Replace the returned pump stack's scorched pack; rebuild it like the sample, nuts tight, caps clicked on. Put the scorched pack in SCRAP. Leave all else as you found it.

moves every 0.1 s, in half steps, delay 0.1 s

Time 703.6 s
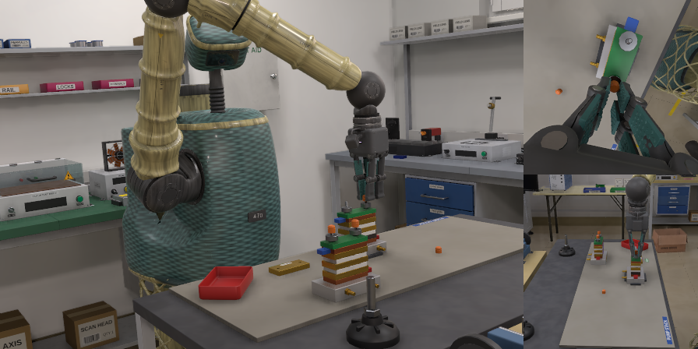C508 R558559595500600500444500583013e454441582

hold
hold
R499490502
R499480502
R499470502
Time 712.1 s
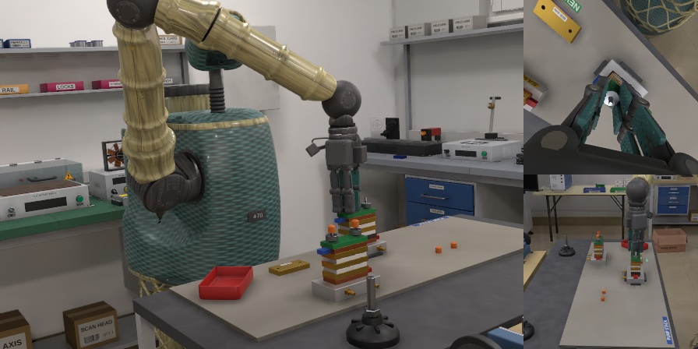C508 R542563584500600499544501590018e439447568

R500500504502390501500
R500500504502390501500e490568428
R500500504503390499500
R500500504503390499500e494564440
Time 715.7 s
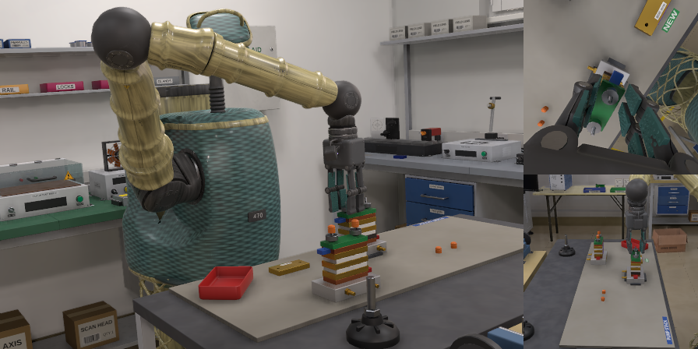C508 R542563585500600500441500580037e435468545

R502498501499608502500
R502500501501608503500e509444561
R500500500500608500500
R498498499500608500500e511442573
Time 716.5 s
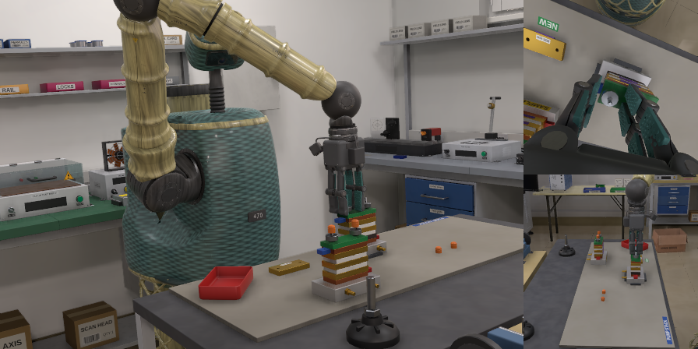C508 R543563585500600500585500552037e440443575

R500498500500608500500e532456597
R500498500499608502500
R500500500500608500500e539468602
R502500501500608500500
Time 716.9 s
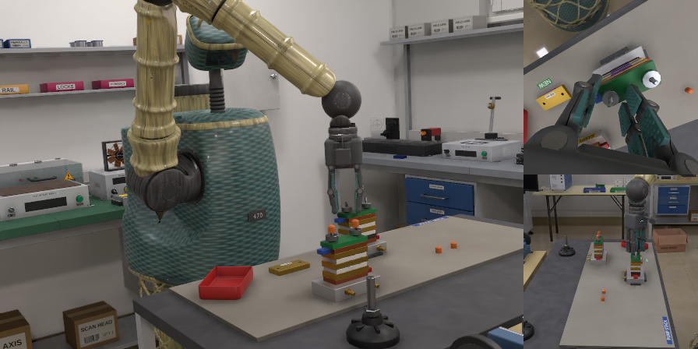C508 R542563585500600500596500472037e447433596

R500498500500602500500e541480596
R500498500500582500500
R500500500500558500500
R501500498500530500500
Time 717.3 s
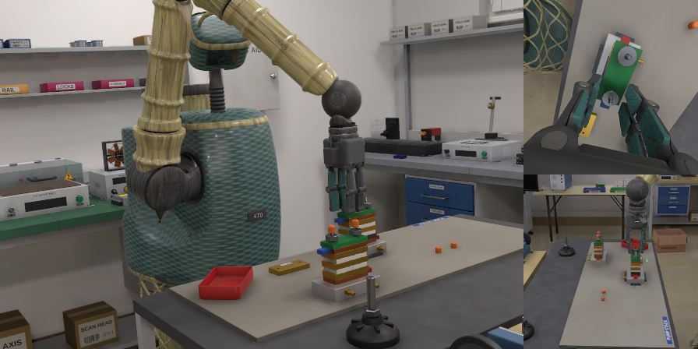C508 R542563585500600500556500417037e456428616

hold
hold
hold
R499500502500498500463
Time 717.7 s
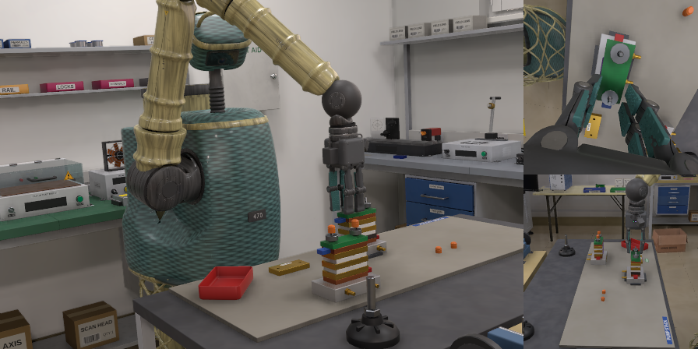C508 R542563584500600500549500413037e458428620

hold
hold
hold
R502500501500494500500
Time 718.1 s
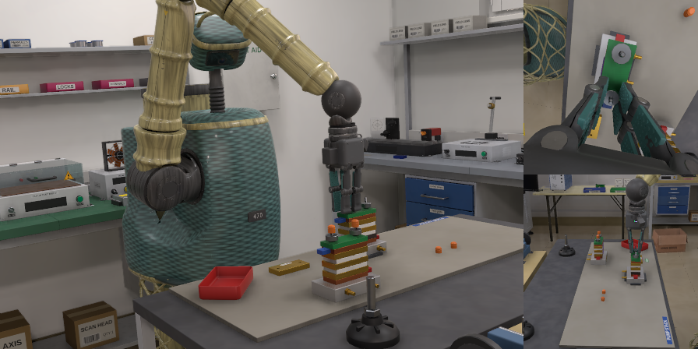C508 R542563585500600500549500413018e457428620

R502500501500468500500
R502500501500438500500e472508438
R502500501500412500500
R502500501500398500500e455522396
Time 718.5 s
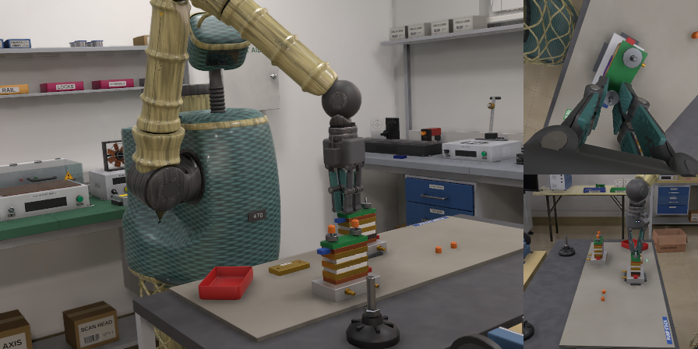C508 R542563585499600499575500433018e454429614

R501500503500392500500
R501500503503390499500
R501500503503390499500e460544385
R501500503502390501500
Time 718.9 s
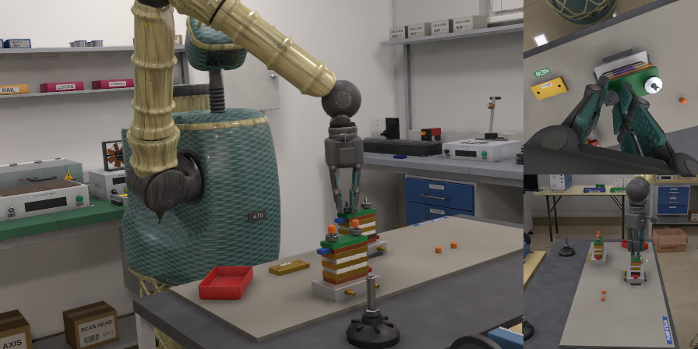C508 R542563585500600499600500508018e446434593

R501502503502390501500e469558393
R501502503503390499500
R501502503503390499500e478564404
R501502503502390501500
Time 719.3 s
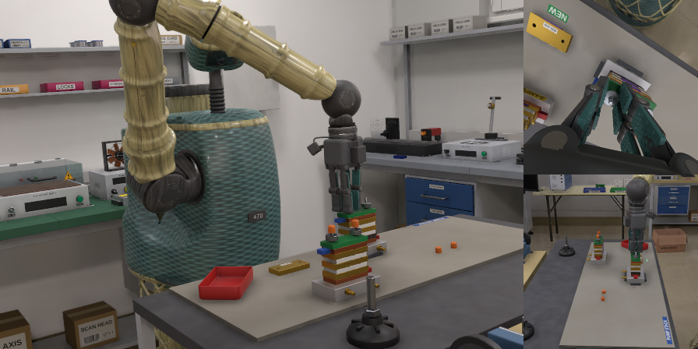C508 R542563584500600499561501579018e439445571

R500502504502390501500e486566418
R500502504502390501500
R500502504503390499500e492566429
R500502504503388499500
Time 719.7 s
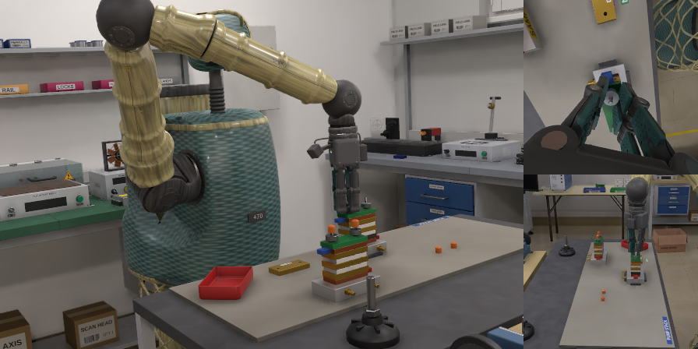C508 R542563584500600499483501599018e436458555

R500502504502388501500e496564441
R500502504502390501500
R500502504502390501500e501560451
R500502504503390499500
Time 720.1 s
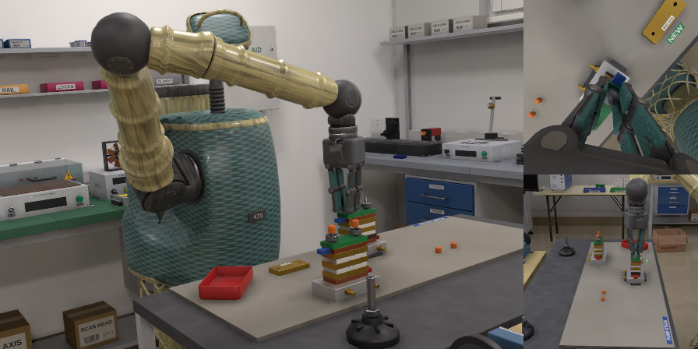C508 R542562584500600499416500554018e435471543

R500502504503390499500e503558458
R500502504502390501500
R500502504502390501500e506556466
R500502504502390501500
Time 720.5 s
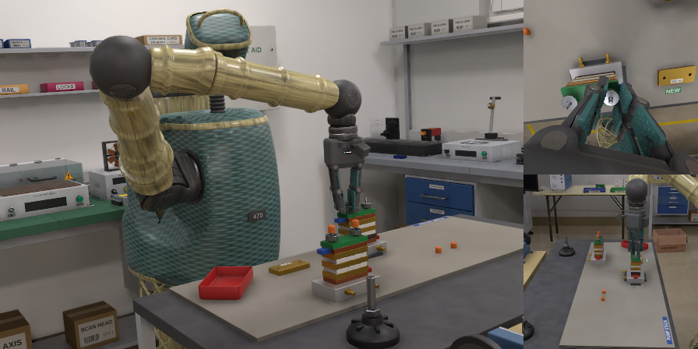C508 R542562584500600499403500475018e436482535

R500502504502390501500e507550470
R500502504503394499500
R500502504503414499500e506540479
R500502504500440500500
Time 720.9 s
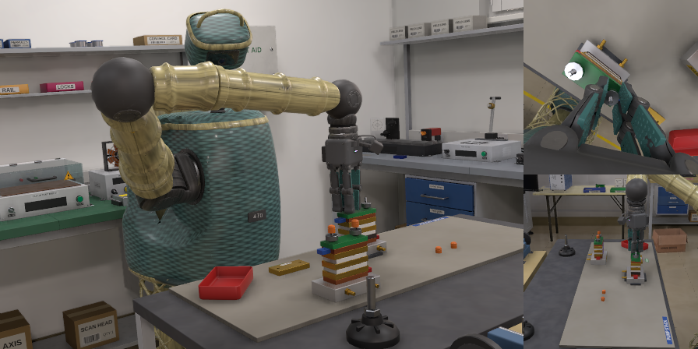C508 R543562584500600499450499413018e437492529

R500502504502468501500
hold
hold
R500502504500500500519
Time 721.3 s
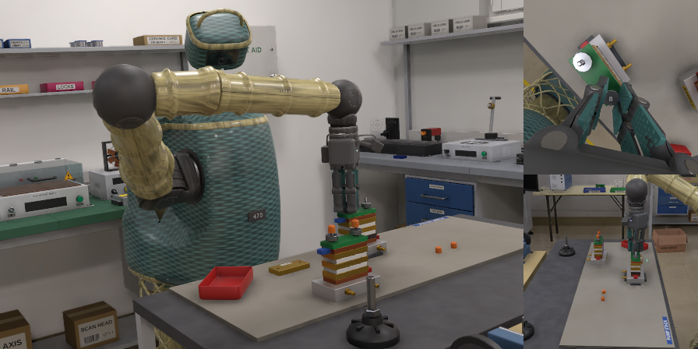C508 R543562584500600499468499405018e438495527

hold
hold
R499500502
hold
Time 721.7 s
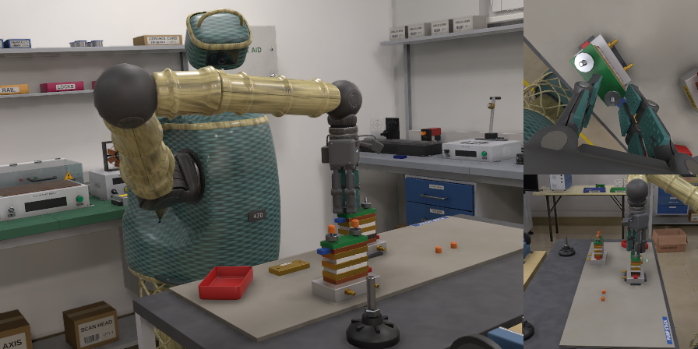C508 R543563585500600499468499405037e438495527

R500500500502518501500e496500500
R500500500502548501500
R500500500500576500500e495472513
R499498502500596500500
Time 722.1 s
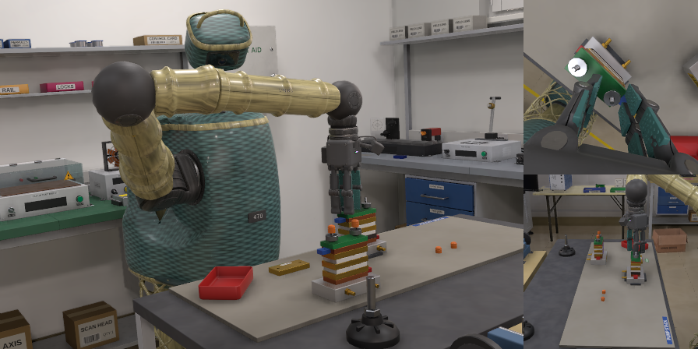C508 R542563585500600500446500416037e437494528

R502500501500604500500e494456523
R500498500499608502500e495456526
R500498500499610502500
R502498501500608500500e494450532
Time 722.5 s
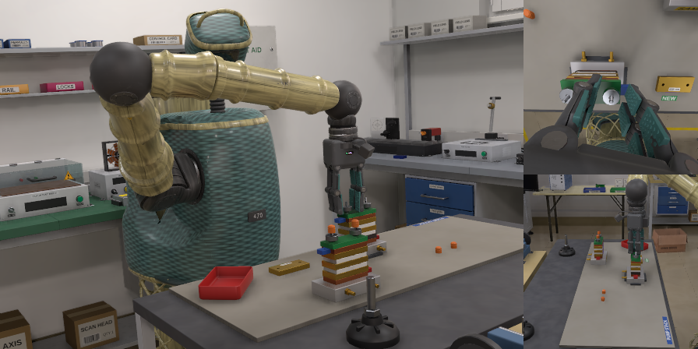C508 R542563585500600500402500480037e436485533

R501498503500608500500e496454533
R500500500500608500500
R500500500499608502500e498448540
R499498502499608502500
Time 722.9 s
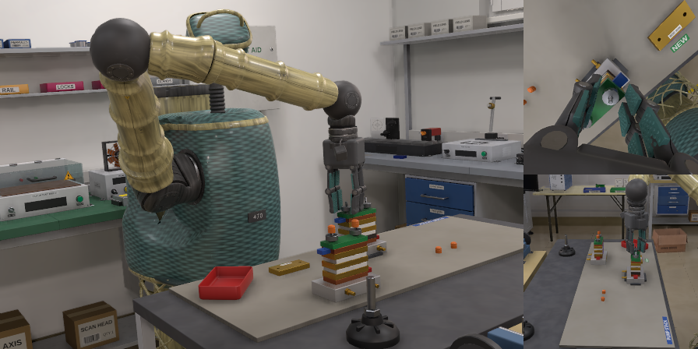C508 R543563585500600500419500558037e435473541

R500498500500608500500e502444548
R500498500500608500500
R500498500500610500500e504444557
R502500501500610500500
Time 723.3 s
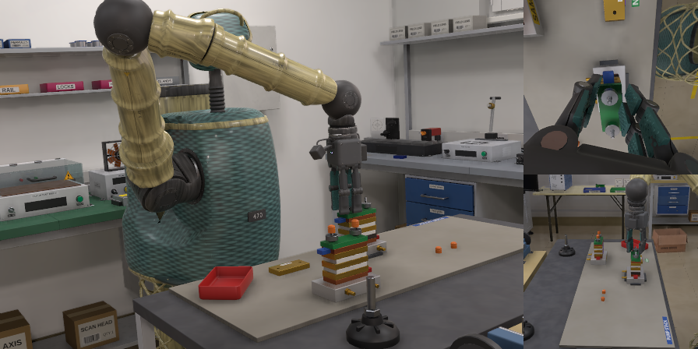C508 R542563585500600500488500599037e436461551

R500500500500608500500e511442568
R500498500499608502500
R500498500500608500500e518444579
R502498501500608500500
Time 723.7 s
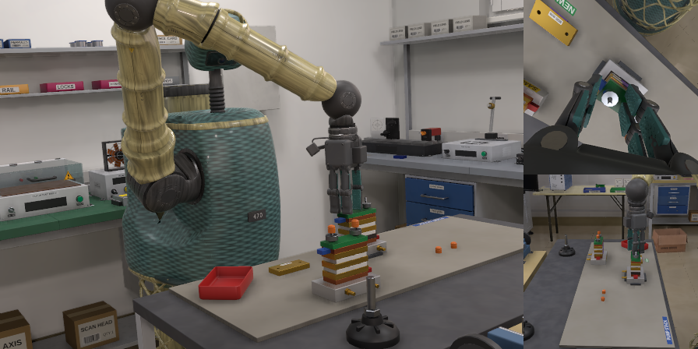C508 R542563585500600500566500576037e438448566

R500498500500608500500e524450590
R500498500500608500500
R500500500500608500500e532456597
R500500500500608500500
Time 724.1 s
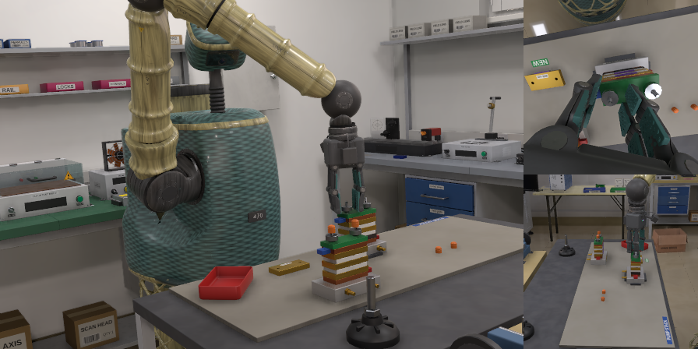C508 R542563585500600500600500503037e443437586

R500500500500608500500e539468602
R502498501500608500500
R500498500500592500500
R500500500500570500500e529490566
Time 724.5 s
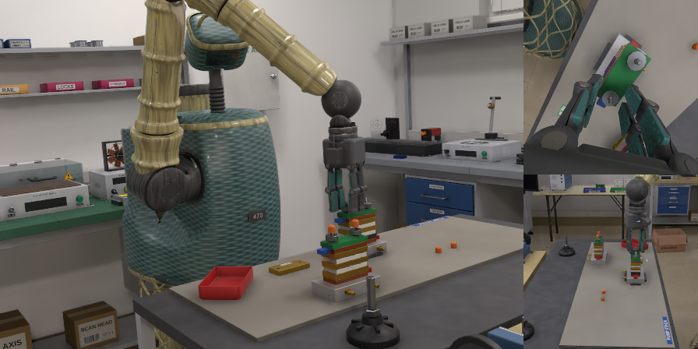C508 R543563585500600500570500429037e452430609

R500500500500544500500
hold
R500500500500502500500
R500500500
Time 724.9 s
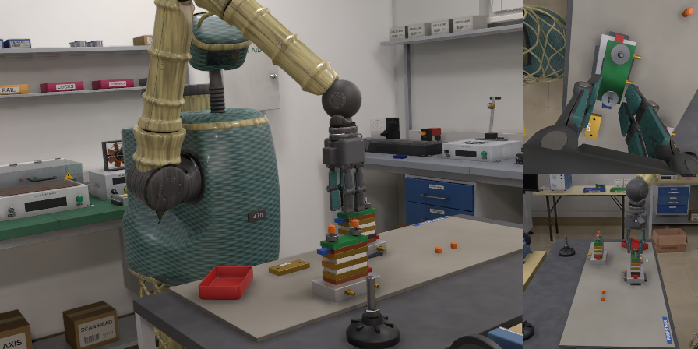C508 R543563585500600500549500413037e456428619

R500500500500500500463
hold
hold
hold
R502500501500498500500
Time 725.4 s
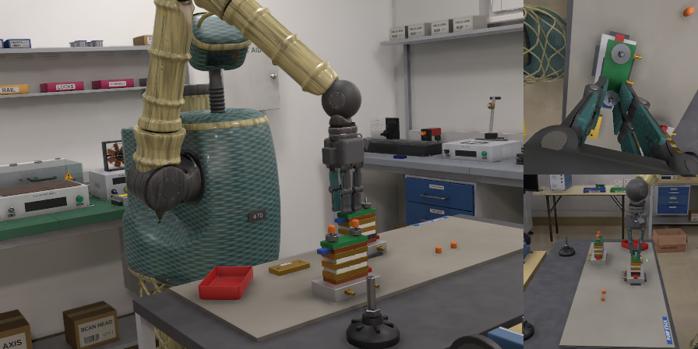C508 R542563585500600500549500413019e456428619

R502500501500480500500
R502500501500452500500
R502500501500424500500e465512423
R502500501500404500500
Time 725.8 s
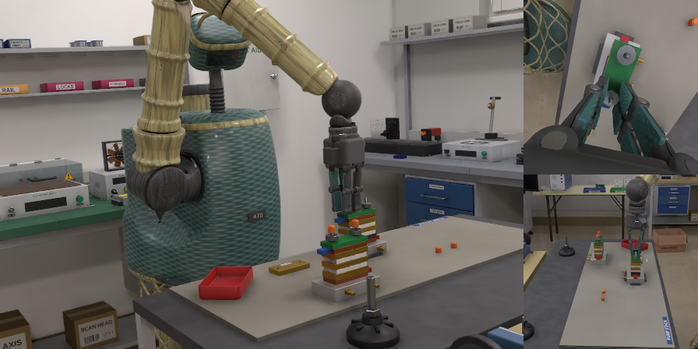C508 R542563585500600500563500422018e455429615

R502500501503394499500e456528390
R501500503503390499500e456536383
R501500503503388499500
R501500503502390501500e464550391
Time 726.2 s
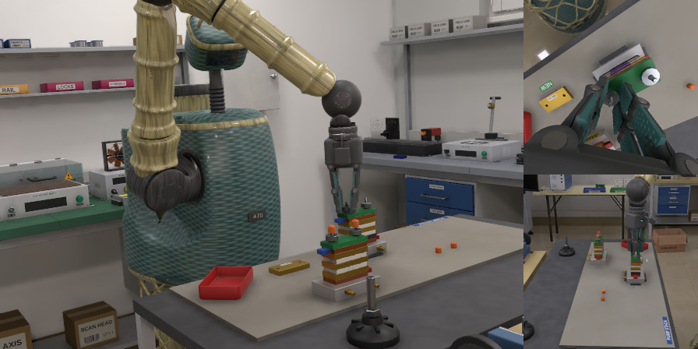C508 R542563585500600499599500488018e446434593

R501500503502390501500
R501500503503390499500e472558398
R501500503503390499500
R501500503503390499500e480564409
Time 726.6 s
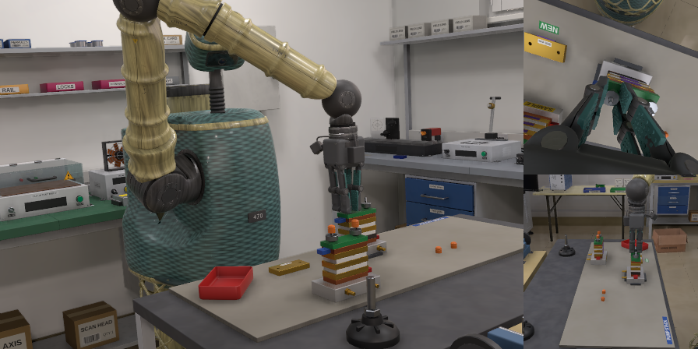C508 R542563584500600499576501565018e439445572

R501500503503390499500
R500500504503390499500e488566423
R500500504503390499500
R500500504503390499500e494566436
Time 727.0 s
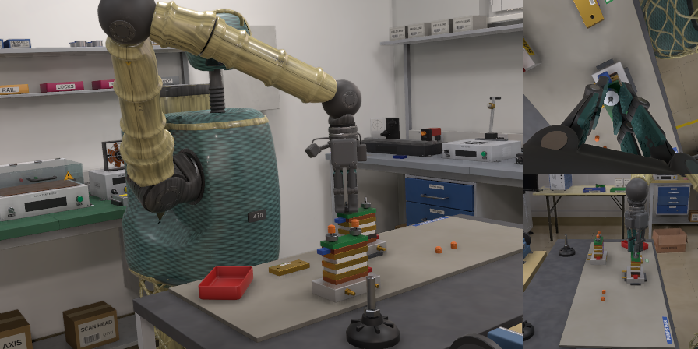C508 R542562584500600499503501600018e436457555

R500500504502390501500
R500500504502390501500e499564444
R500500504503390499500
R500500504503390499500e500558455
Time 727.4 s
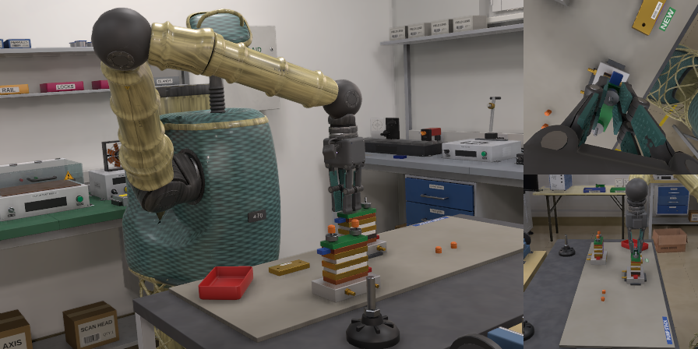C508 R542562584500600499429500570018e435470543

R500500504503390499500
R500500504503390499500e503556463
R500500504501390498500
R500500504501390498500e506554468
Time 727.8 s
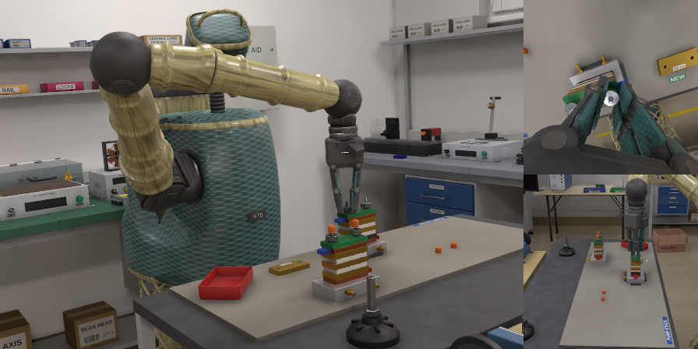C508 R542562584500600500400500495018e436482535

R500500504501390498500
R500500504502392501500e508550473
R500500504502406501500
R500500504503426499500
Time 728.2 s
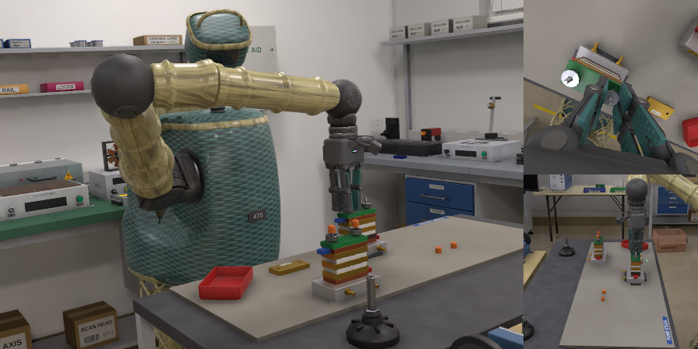C508 R543562584500600499436499423018e437492529

R500502504503454499500
Re503516492
R500502504502496501500
hold
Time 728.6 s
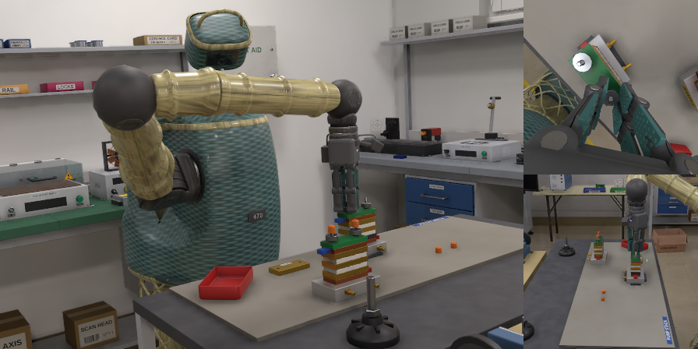C508 R543562584500600499468499405018e438496527

R500502504502500501519
hold
hold
R499498502501500498500
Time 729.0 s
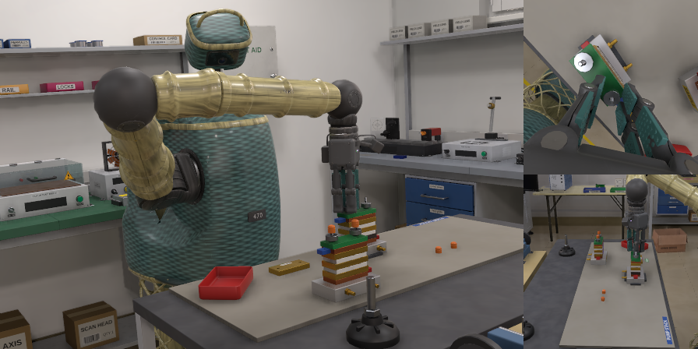C508 R543563585499600500468500405038e438497526

hold
R500500500500518500500
R500500500499548502500
R500500500499576502500e495472513
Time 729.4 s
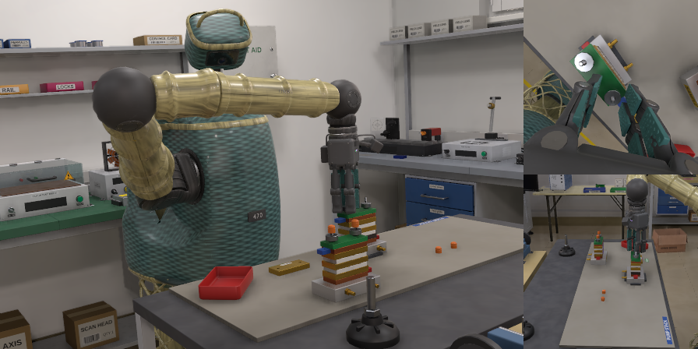C508 R542563585500600500463500407037e438496527

R499498502500596500500
R500500500500604500500e492458522
R502498501500608500500
R502498501500608500500e494454528
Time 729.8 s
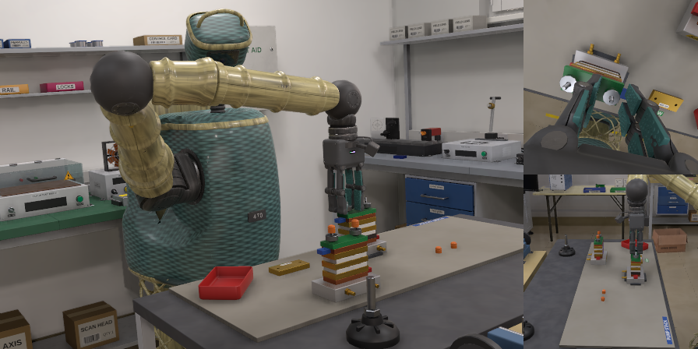C508 R542563585500600500413500451037e436488531

R500498500500608500500
R500500500500610500500e496452533
R500498500500610500500
R499500502502608501500e498448540
